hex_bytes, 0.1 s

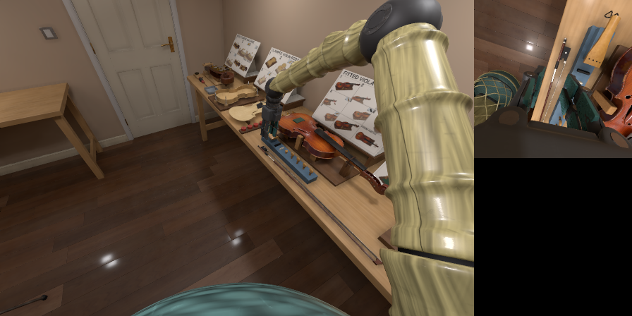R 159 569 794, -1 100 -1, 87 1 50, 39. Base. Head -5 43. Camera 706, 0 68 73, 100 0 0

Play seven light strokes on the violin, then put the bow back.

done
